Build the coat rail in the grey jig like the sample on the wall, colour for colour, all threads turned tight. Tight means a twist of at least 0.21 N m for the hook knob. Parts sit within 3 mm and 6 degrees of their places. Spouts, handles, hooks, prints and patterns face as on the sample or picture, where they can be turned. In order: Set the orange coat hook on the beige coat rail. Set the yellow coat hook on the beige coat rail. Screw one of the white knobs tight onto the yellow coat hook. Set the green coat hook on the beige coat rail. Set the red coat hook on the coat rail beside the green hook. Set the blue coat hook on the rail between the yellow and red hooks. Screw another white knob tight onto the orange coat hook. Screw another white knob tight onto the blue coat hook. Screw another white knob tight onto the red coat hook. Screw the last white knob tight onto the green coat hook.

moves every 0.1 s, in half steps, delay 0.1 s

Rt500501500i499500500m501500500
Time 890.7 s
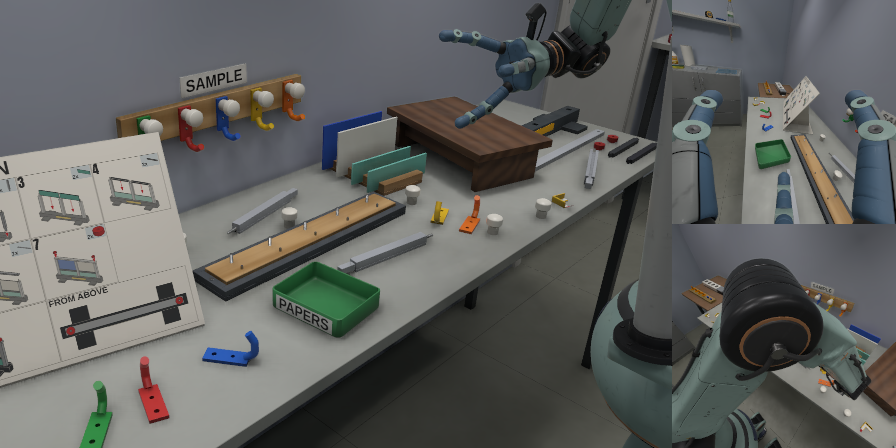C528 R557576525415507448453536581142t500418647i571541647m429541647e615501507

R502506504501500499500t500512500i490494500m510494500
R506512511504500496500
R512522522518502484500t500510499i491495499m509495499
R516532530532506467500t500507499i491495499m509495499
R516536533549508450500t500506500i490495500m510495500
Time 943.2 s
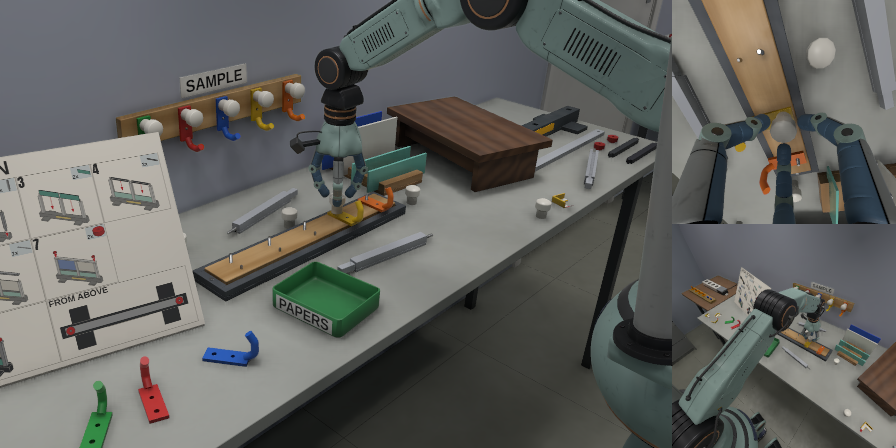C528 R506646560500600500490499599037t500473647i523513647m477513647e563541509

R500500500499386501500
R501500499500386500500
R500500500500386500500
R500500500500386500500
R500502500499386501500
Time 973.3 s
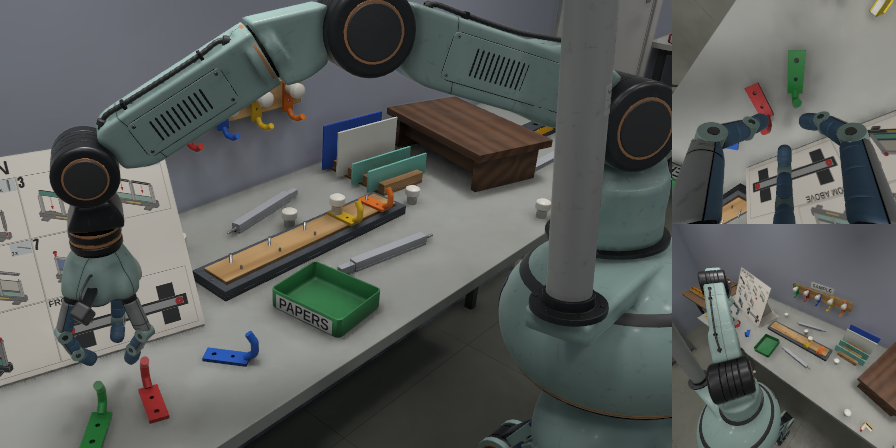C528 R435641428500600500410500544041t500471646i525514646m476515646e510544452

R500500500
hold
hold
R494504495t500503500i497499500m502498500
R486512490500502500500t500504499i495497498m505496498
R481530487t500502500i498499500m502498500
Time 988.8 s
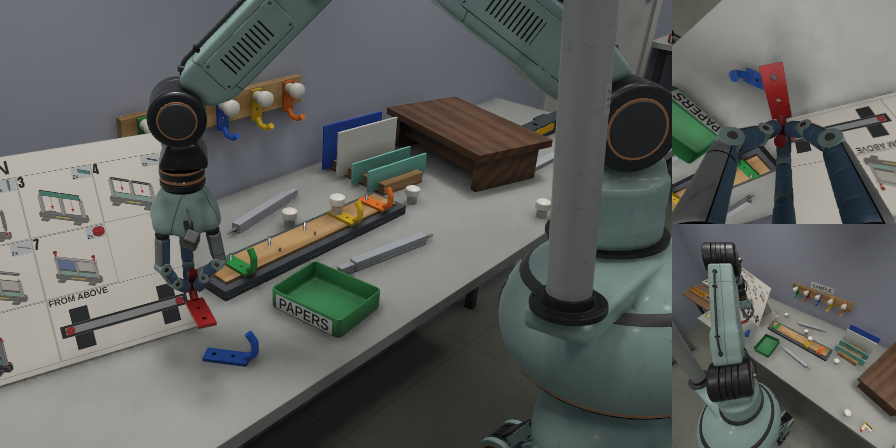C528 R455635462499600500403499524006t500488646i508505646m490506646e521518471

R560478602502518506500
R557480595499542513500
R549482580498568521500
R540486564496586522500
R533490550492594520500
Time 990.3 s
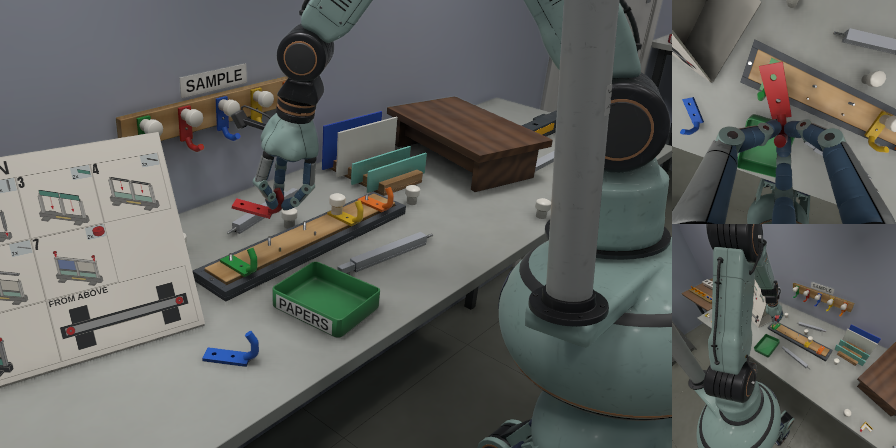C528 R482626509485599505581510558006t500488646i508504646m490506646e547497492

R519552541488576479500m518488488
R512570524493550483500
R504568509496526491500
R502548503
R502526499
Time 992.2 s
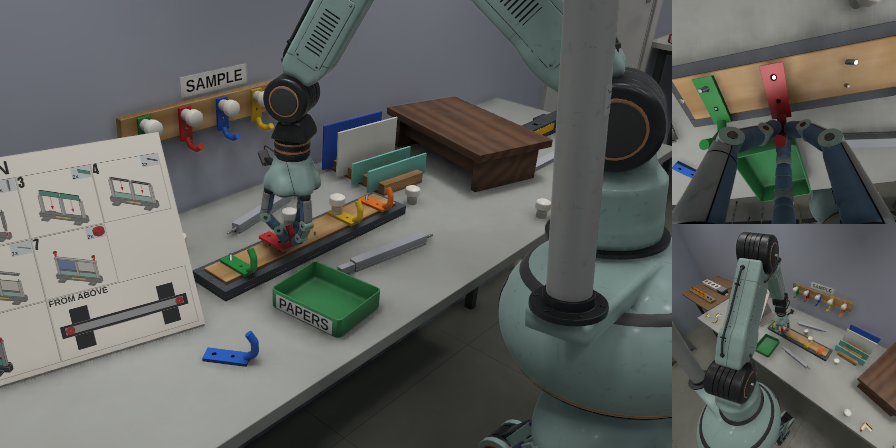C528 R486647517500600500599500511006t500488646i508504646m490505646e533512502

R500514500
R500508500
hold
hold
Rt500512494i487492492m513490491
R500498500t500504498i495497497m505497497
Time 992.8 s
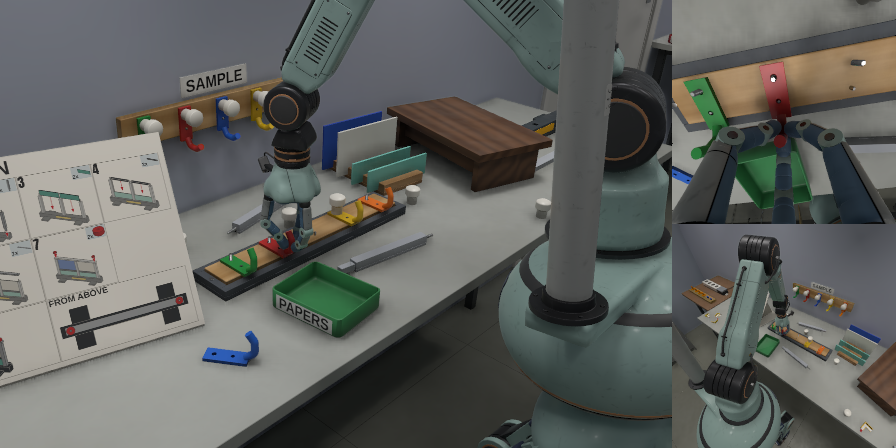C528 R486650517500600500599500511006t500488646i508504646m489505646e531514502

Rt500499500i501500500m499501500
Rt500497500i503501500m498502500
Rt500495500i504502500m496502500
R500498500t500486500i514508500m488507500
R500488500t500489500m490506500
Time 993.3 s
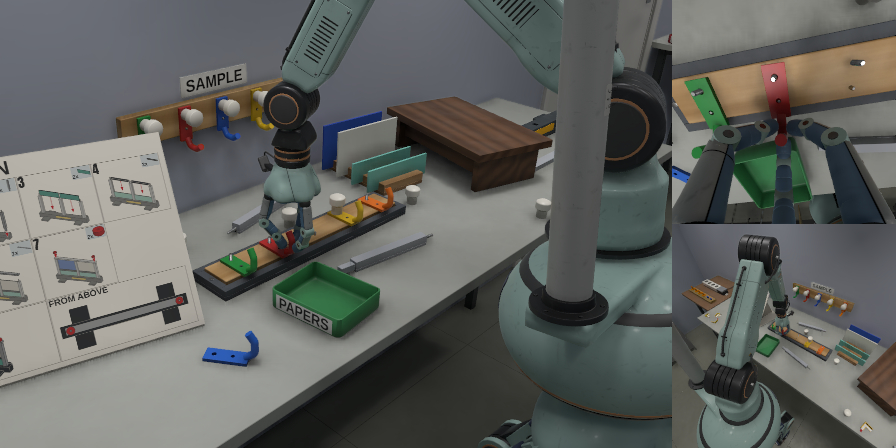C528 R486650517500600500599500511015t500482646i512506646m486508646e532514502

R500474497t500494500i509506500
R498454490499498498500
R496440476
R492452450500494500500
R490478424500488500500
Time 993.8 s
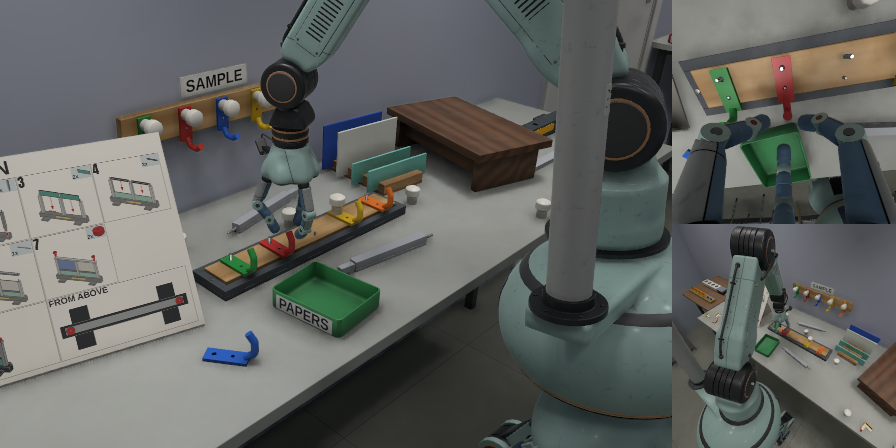C528 R486639513500600500599500513037t500474647i523513646m477513646e536508499

R486498400500472500500
R481508389500454500500
R481510386500438500500
R483510389499430498500
R484512387499432498500
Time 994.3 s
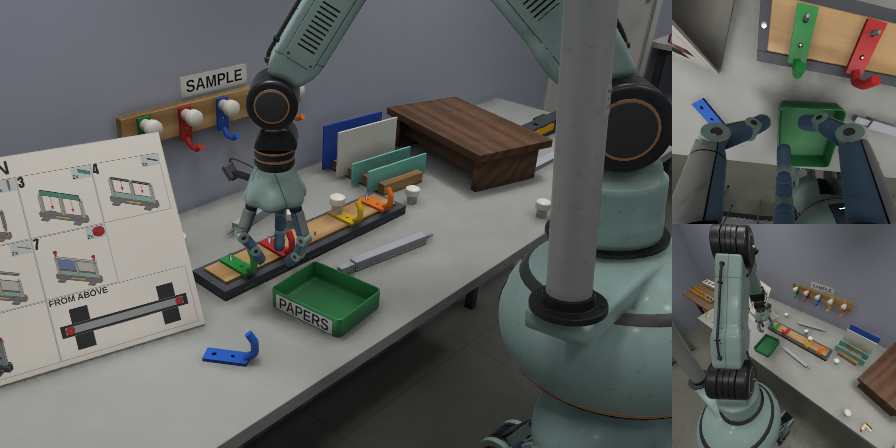C528 R482639488500600501590500544037t500474647i523513646m477513646e534506486

R482512388498442501500
R484510394498458501500
R487506412498476501500
R490506436497490500500
R494504463497496500500
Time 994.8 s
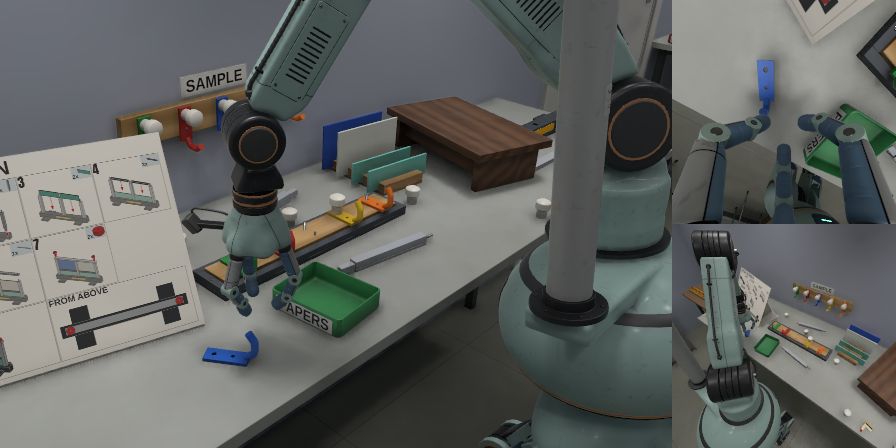C528 R477642457500600501559499581037t500474647i523514646m477513646e529509471

R498502484
R499500496500500500500
hold
hold
hold
R499506496500502500500t500502499i498498499m503499499
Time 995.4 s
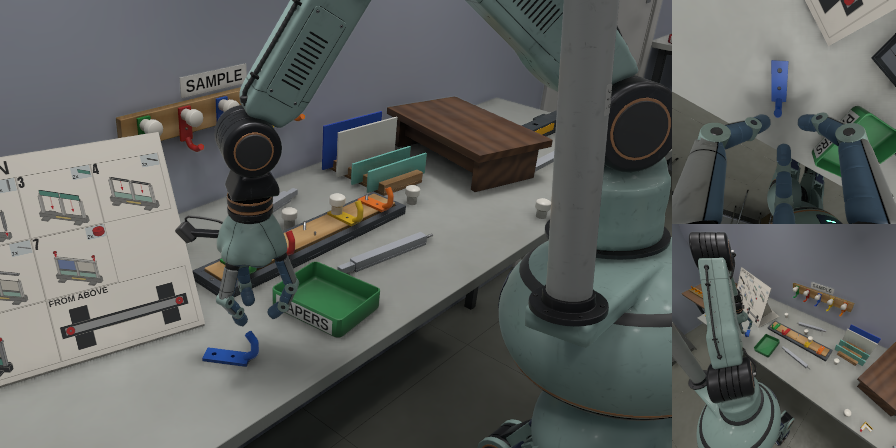C528 R477642454501600500558499581037t500474647i523514646m477513646e528511468

R499516488500504500500t500508498i491495497m509495497
R498532487498506501500t500503499i497498499m504498499
R498544490498508501500t500508497i491495496m509495496
R499548496t500496501i504502502m495503502
R500542497t500495502
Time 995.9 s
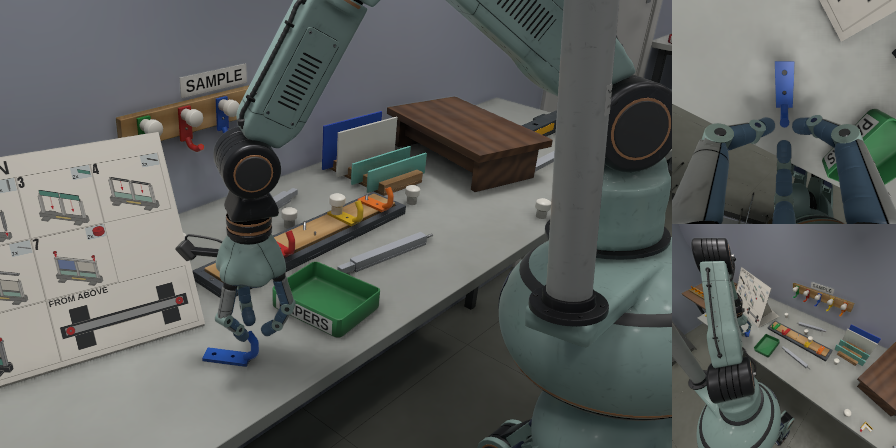C528 R476650451500600500562500578021t500481644i516509643m485509643e524515467

R502532499
R500522500i503502501
R500510500
R501504502
hold
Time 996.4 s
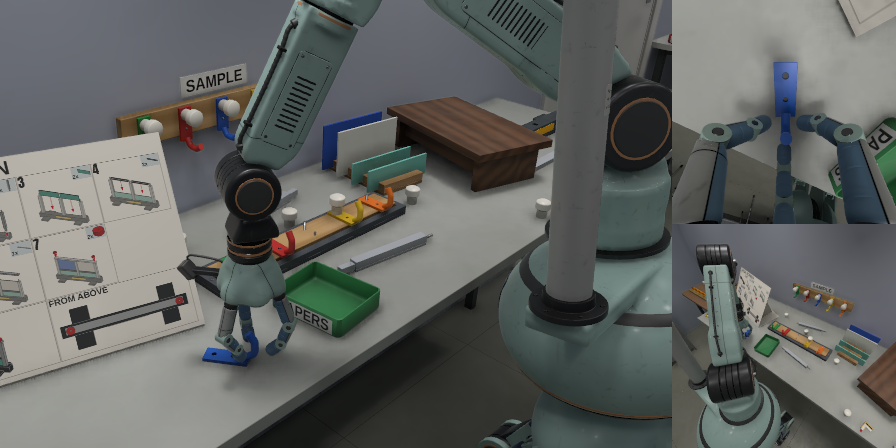C528 R477656451500600500562500578035t500475647i522513646m478513646e521520466

R500500500
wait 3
Rt500505500i496498500m504498500
hold
Rt500505500i496498500m504497500
Rt500505500i496498500m504497500
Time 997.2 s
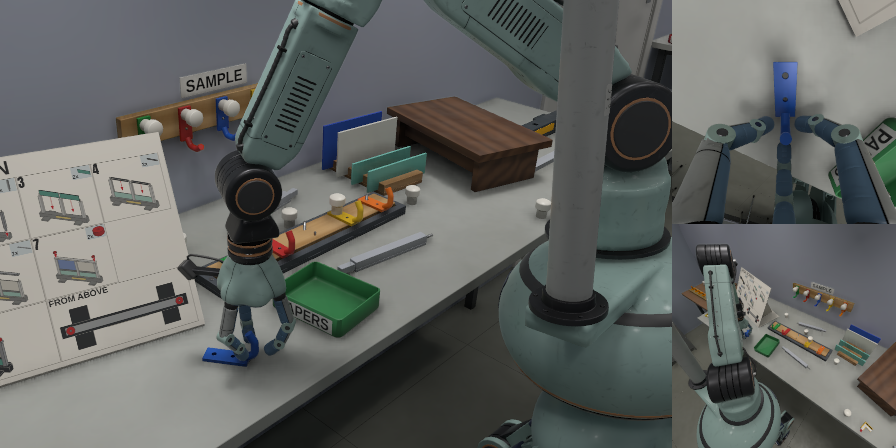C528 R477656451500600500562500578028t500479647i519511646m481511647e521520466

Rt500505500i496498500m504497500
Rt500505500i496497500m504498500
Rt500505500i496497500m505498500
Rt500505500i496497500m505498500
Rt500505500i496498500m505497500
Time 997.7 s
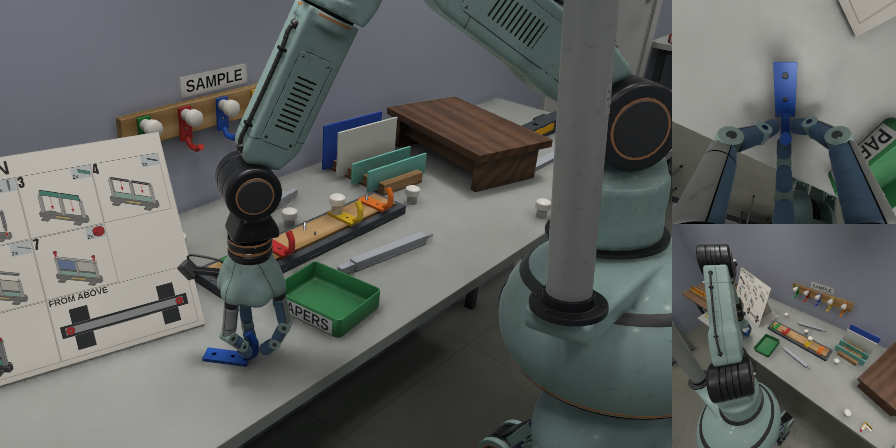C528 R477656451500600500562500578014t500487647i514508647m487508647e521520466

Rt500505500i496498500m505497500
Rt500503499i496498498m504498498
Rt500508495i489493493m511493493
Rt500514491i482489488m518489487
Rt500515490i480489486m520488486
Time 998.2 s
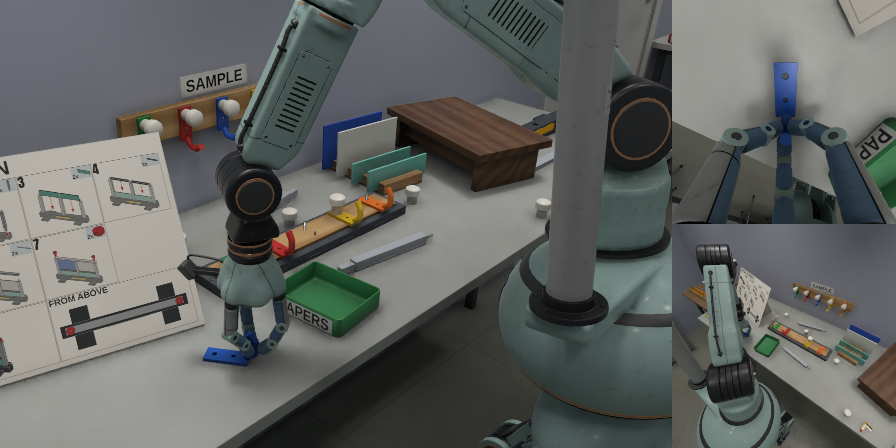C528 R477656451500600500562500578007t500490646i511506646m490506647e521520466

R500494500t500515491m519489487
R500482500t500514492i481489487
R501460502
R502432506501502502500
R508418526499504506500
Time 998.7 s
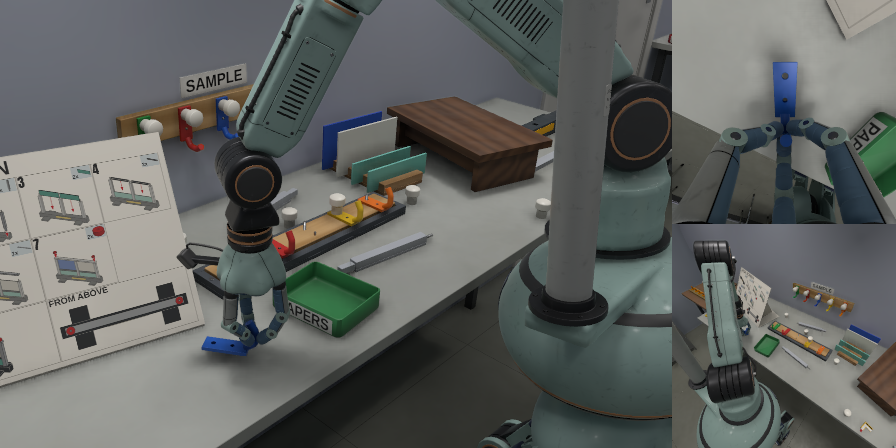C528 R477650451500600500562500578006t500491646i511506646m490506646e523517467

R518418553498504511500
R528434581499508520500
R534460601501514526500
R537476611501520526500
R537482616501526519500
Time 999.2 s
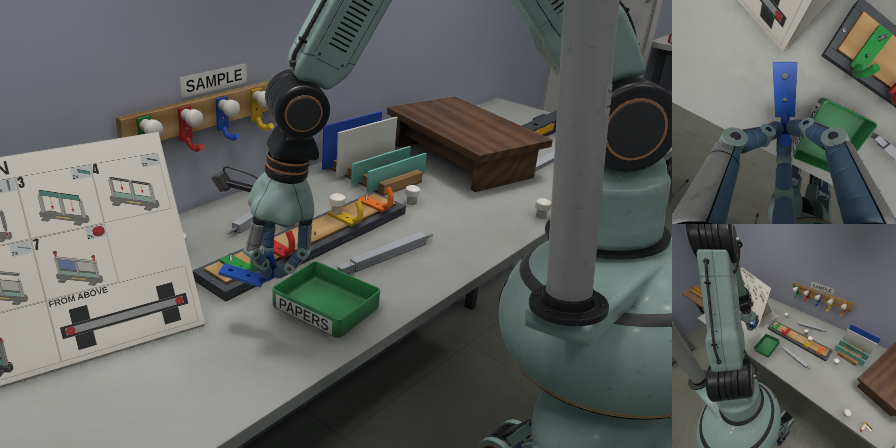C528 R483633471483598500568512572006t500491646i511506646m490506646e540500477

R536482614502532510500
R536482614501536504500
R535480615500538500500
R533480616499536496500
R533482616498532487500
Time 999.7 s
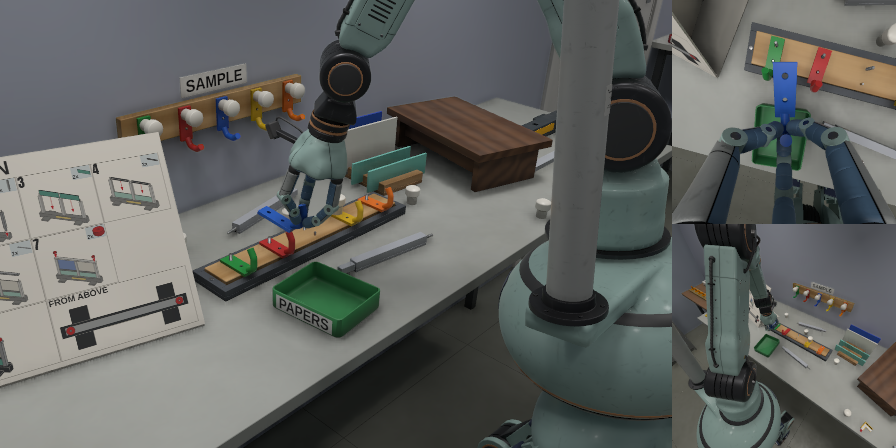C528 R492628503477597506586518548006t500491646i511506646m490506646e552493489

R529484611495526479500
R526498604490520475500
R523526589488512476500
R517554566492508481500
R508574536496506488500
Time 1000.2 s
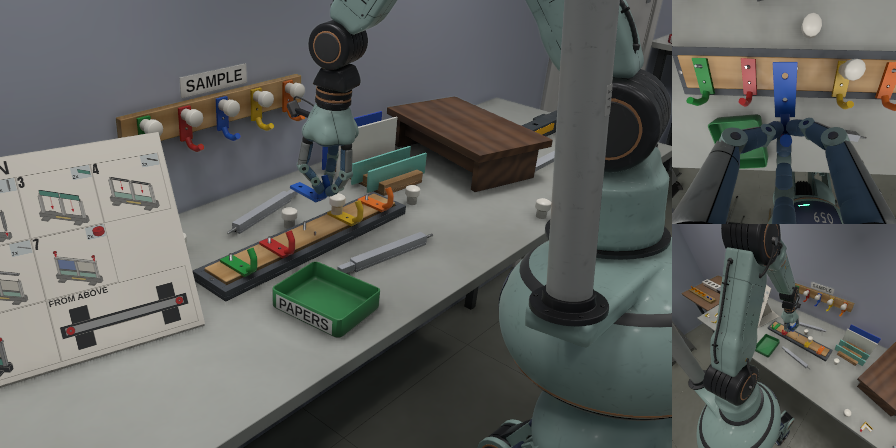C528 R501629530496600501595504530006t500491646i511506646m490506646e552497501

R501570512498502494500
R500548503
R500526500i481490488m520490487
R500510500
hold
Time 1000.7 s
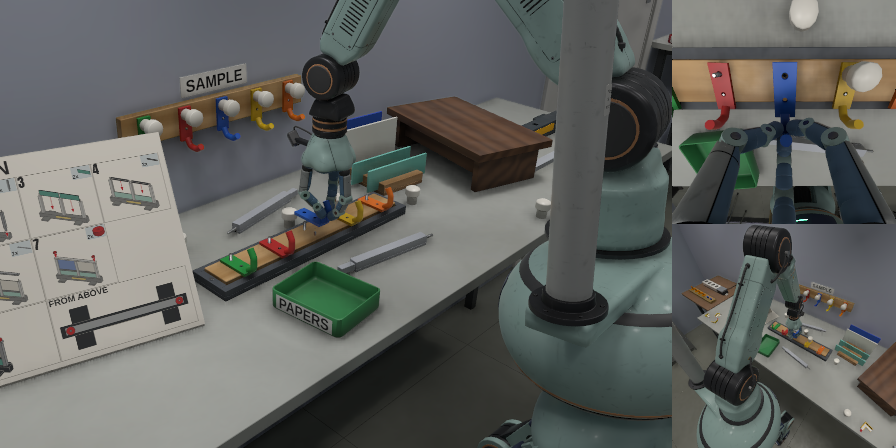C528 R501643533500600500596500528006t500491646i511506646m490506646e543507509

hold
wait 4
R500504497500502500500
R502508496
R502514499
R500516500499500498500
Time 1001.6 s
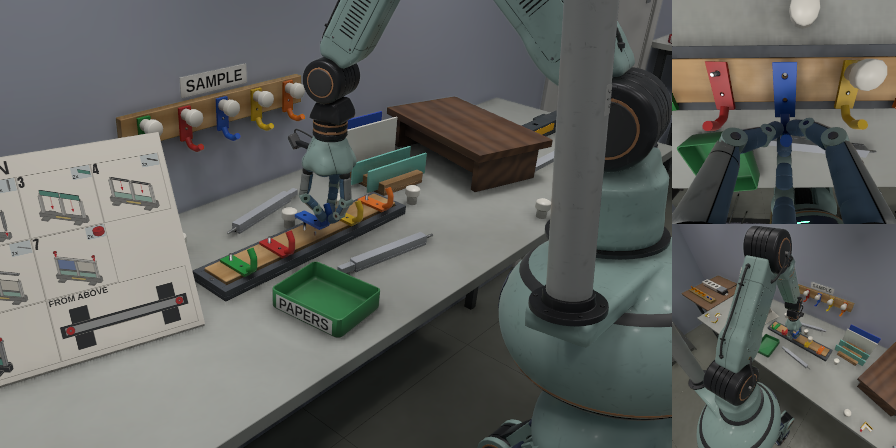C528 R501644532500600500596500527006t500491646i511506646m490506646e542507509

R500520500
R500522500
R500520500
R500514500
R500508500
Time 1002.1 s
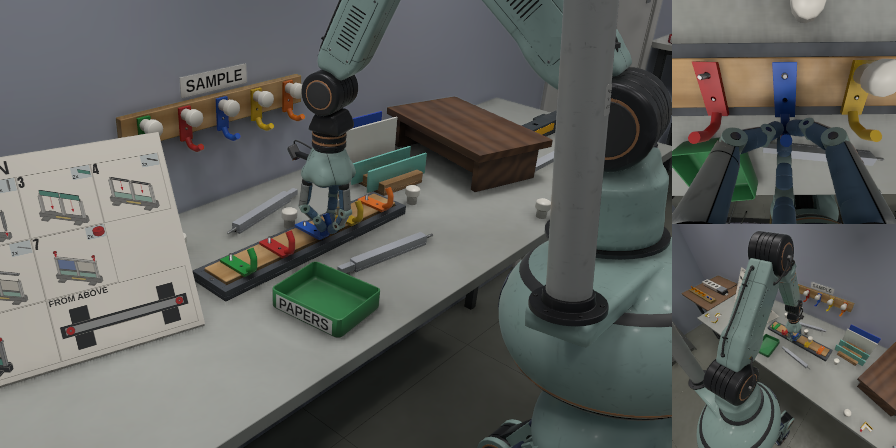C528 R501649533500600500596500527006t500491646i511506646m490506646e539511511

hold
hold
Rt500510495i485492491m515492490
R500498500t500503498i495497497m505497497
Rt500499500i501501500m499501500
Rt500497500i503502500m497502500
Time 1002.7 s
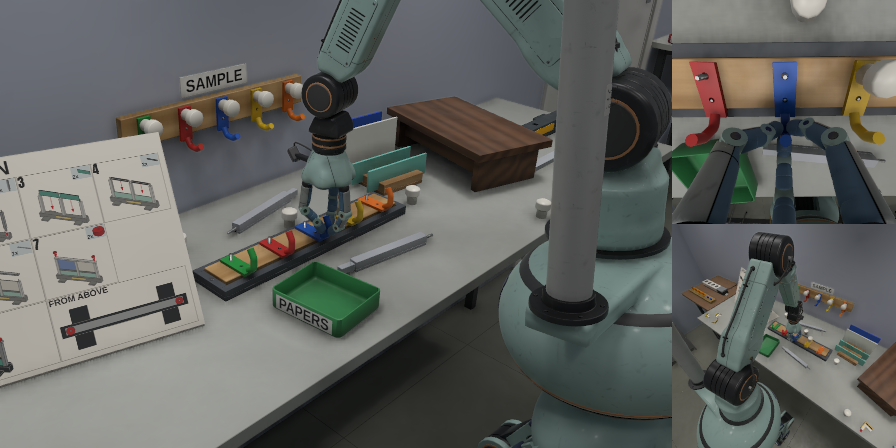C528 R501650533500600500596500527007t500490646i511506646m490506646e539512511

Rt500496500i504502500m496502500
R500498500t500482500i514509500m485508500
R500488500t500480500i515509500m484509500
R502474499t500485500
R506450501
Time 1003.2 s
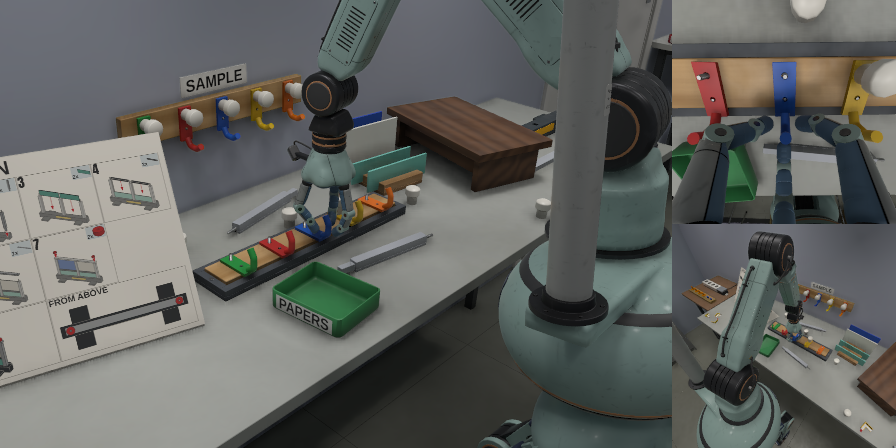C528 R501649533500600500596500527030t500477646i520512646m480511646e540511511

R511428505500498500500
R536426516500494500500
R564442526500490500500t500499500
R589470536500482500500
R600496542500474500500
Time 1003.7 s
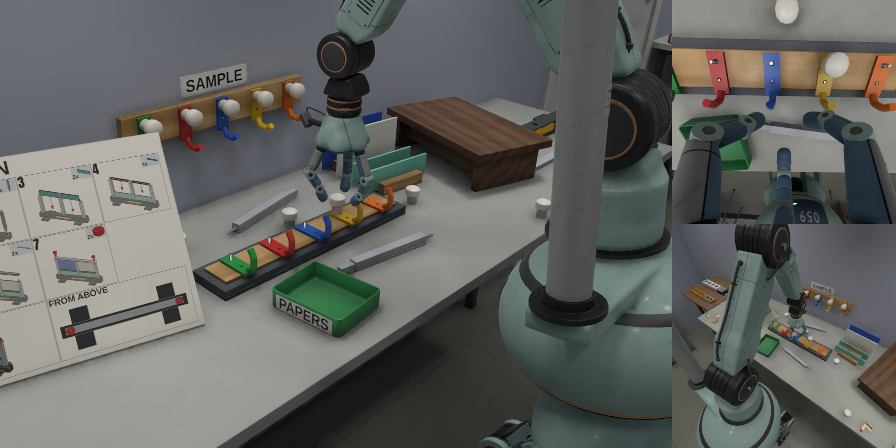C528 R509633536500600500595500531050t500467646i529517646m471517646e552499507

R607508544499462498500
R610510545499452498500
R606510543500440500500
R606512543500430500500
R602510541500424500500
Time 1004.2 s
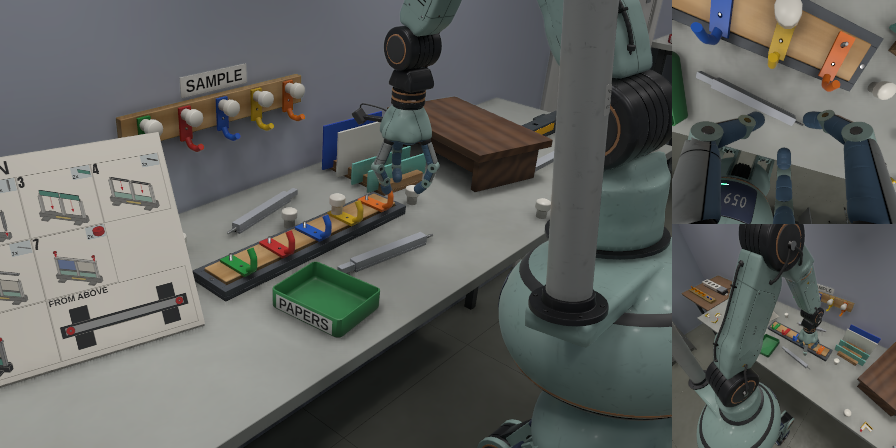C528 R538633548499600500576501565051t500466646i529517646m471517646e564496512

R599510540500420500500
R599510540500416500500
R600510542500416500500
R600510542502422499500
R603510542502424499500
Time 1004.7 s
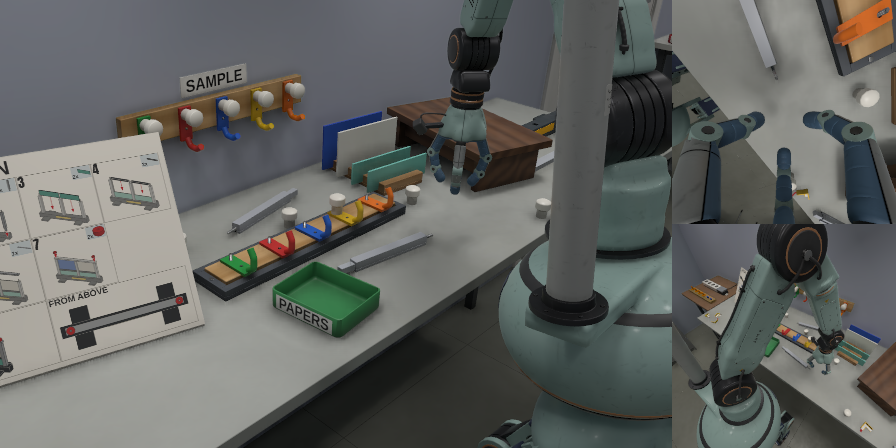C528 R566636559499600499512501599051t500466646i529517646m471517646e575496520

R604512544500432500500
R608512546500442500500
R609512548502456499500
R611512547502466499500
R600510542500476497500
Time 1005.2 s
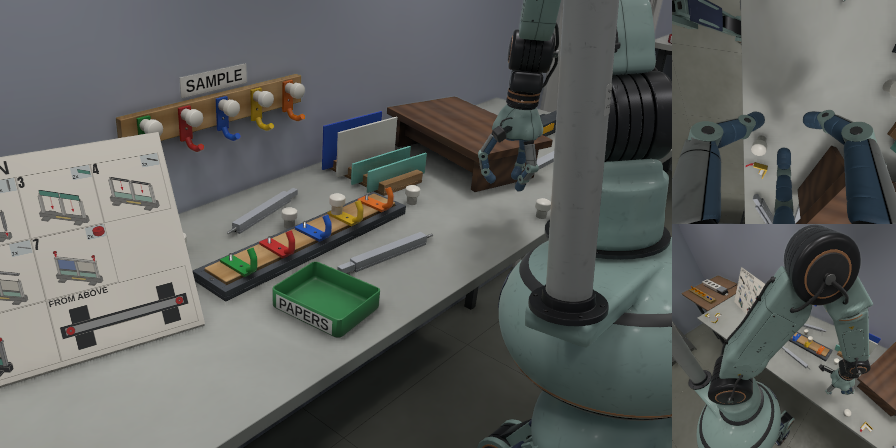C528 R595639571499600500456500590051t500466646i529517646m471517646e589500530

R583508535500486497500
R559506525500492497500
R535504515502496499500
R515502507
hold
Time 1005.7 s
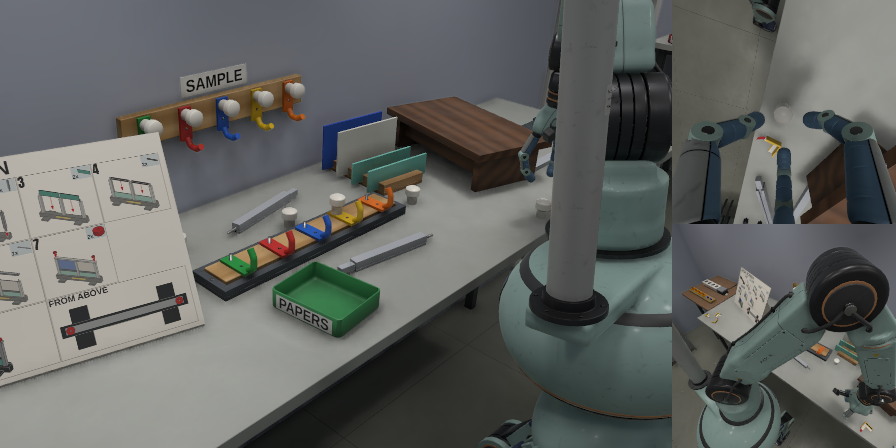C528 R615641579500600500445500583051t500466646i529517646m471517646e600505535

hold
hold
hold
R500508500
R500518503500502500500
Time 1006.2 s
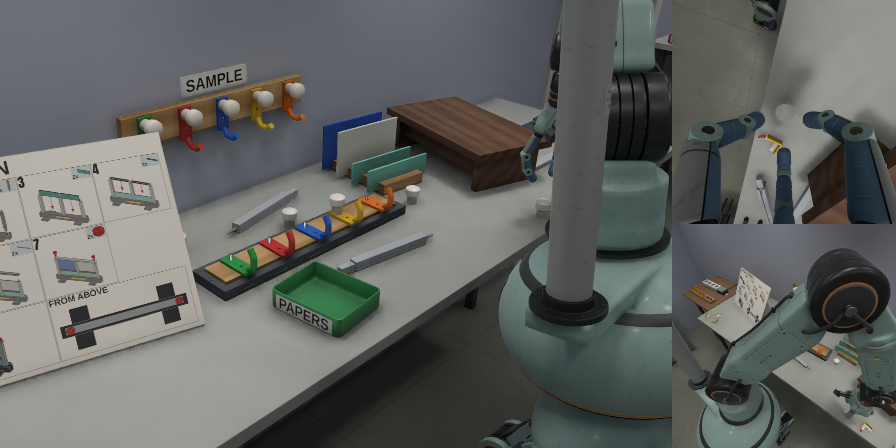C528 R615641580500600500445500583051t500466646i529517646m471517646e600505535

R500534503500506500500
R500546503500510500500
R501546502500508500500
R500540500500504500500
R500530500
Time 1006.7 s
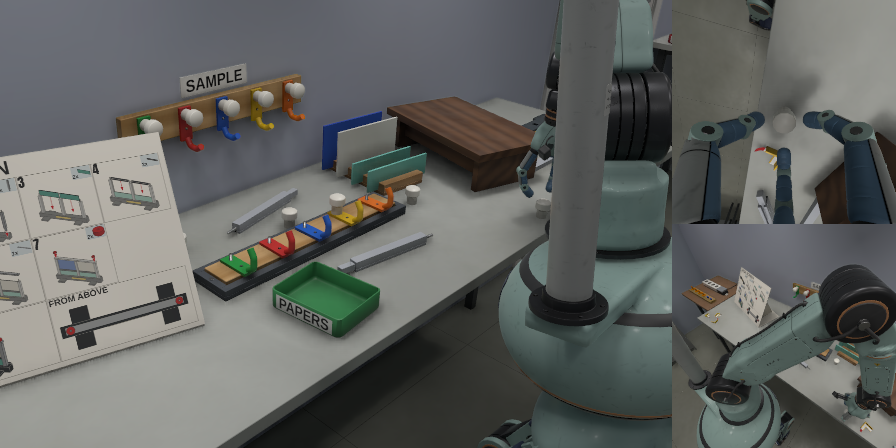C528 R615651580500600500450500586051t500466646i529517646m471517646e601511541

R500520500
R500510500
hold
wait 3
Rt500504500i496498500m504498500
hold
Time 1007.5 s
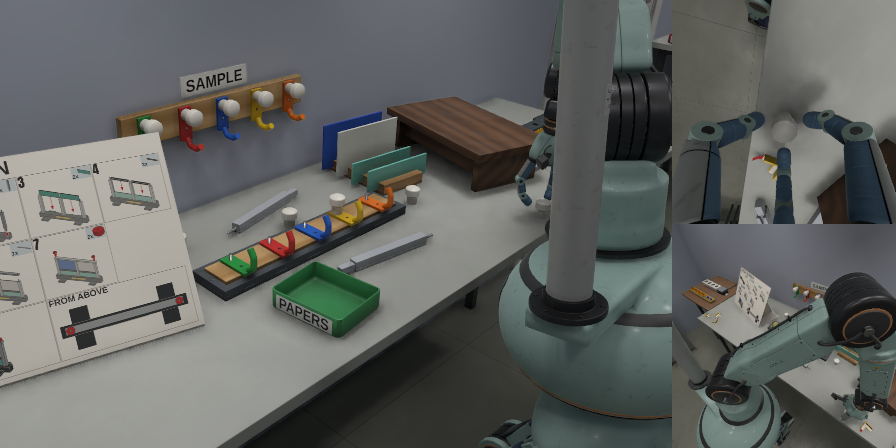C528 R615655580500600500450500586051t500467646i529517646m471517646e602514544

Rt500504500m504498500
Rt500504500i497498500m504498500
Rt500504500i497498500m504498500
Rt500504500i497498500m504498500
Rt500504500i497498500m504498500
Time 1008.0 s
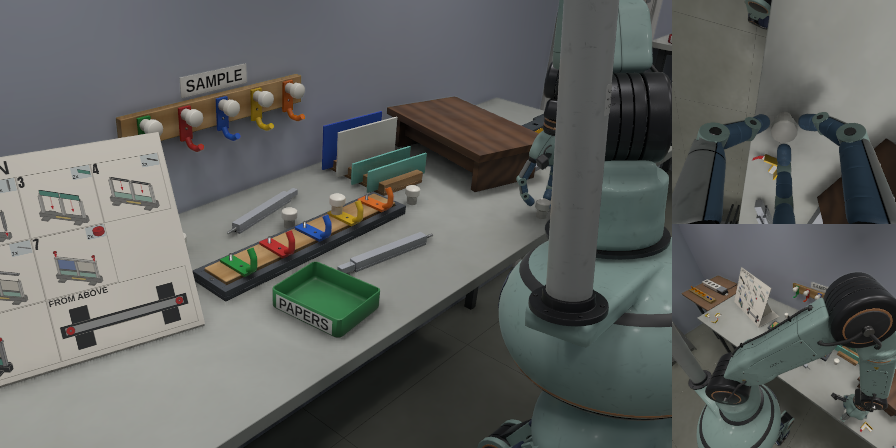C528 R615655580500600500450500586037t500474646i523513646m478513646e602514544

Rt500504500i497498500m504498500
Rt500504500i497498500m504498500
Rt500504500i497498500m504497500
Rt500499500i496498500m500499500
Rt500503499i496498498m504497498
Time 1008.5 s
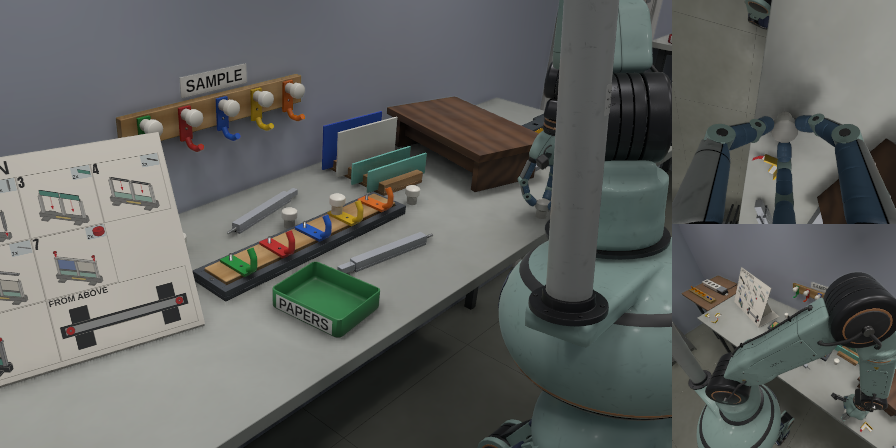C528 R615655580500600500450500586028t500478647i520511647m482511647e602514544

Rt500509496i489494495m512493494
Rt500515493i484491491m518490490
R500494500t500511495i488493494m514493493
R500482500
R497462500t500510496
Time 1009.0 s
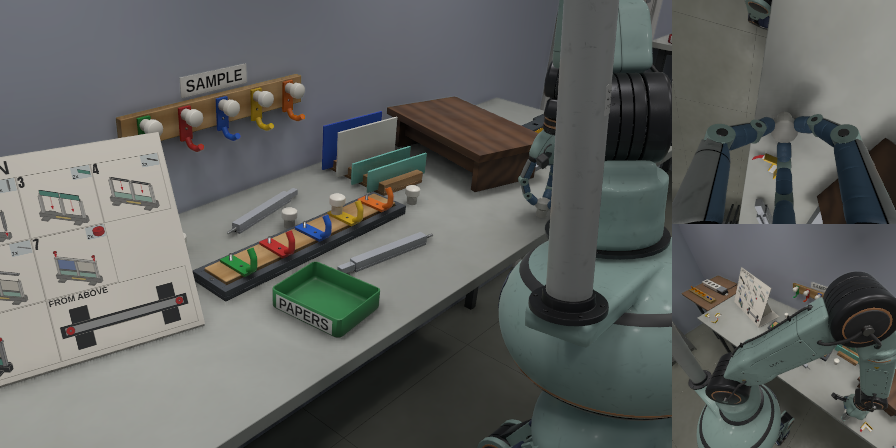C528 R615654580500600500450500586025t500480646i519511646m483510646e602514544

R490438500
R469430497500494500500
R441436495500482500500
R415456494500466500500i486492493m514492492
R396472495498450501500
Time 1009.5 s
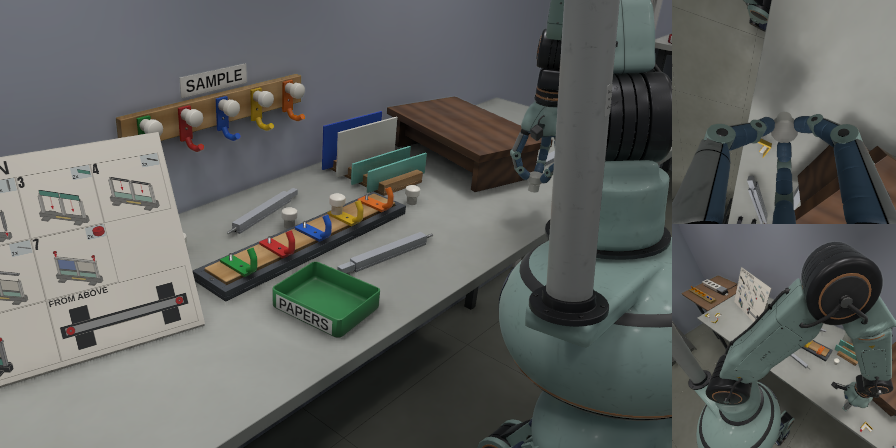C528 R606639580500600501442500582025t500480646i519510646m483510646e596504534

R394484496498432501500t500512495m515491492
R404488496500418500500t500513494i484491491m516491491
R413490495498408501500t500515493i482490490m518490490
R423490495500404503500
R430492498500404503500
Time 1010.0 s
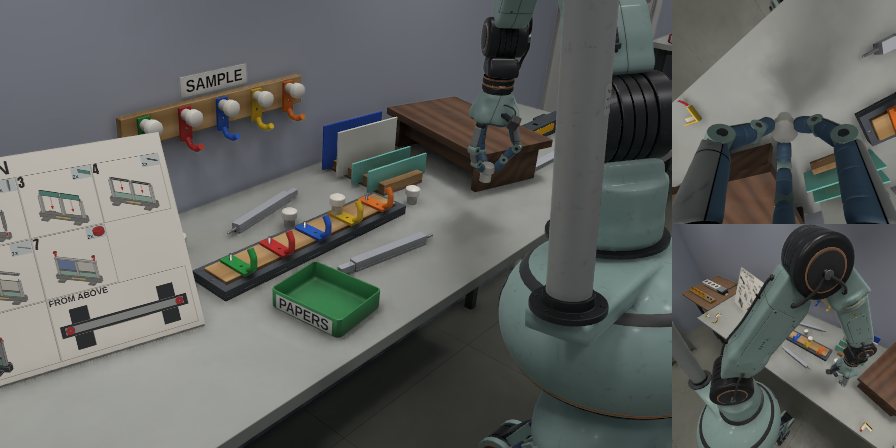C528 R580634578501600500403501522025t500480646i518510646m483510646e583500529

R434492497500404503500
R436492496498400501500
R436492496500400500500
R434492497501402502500
R433492498500402503500
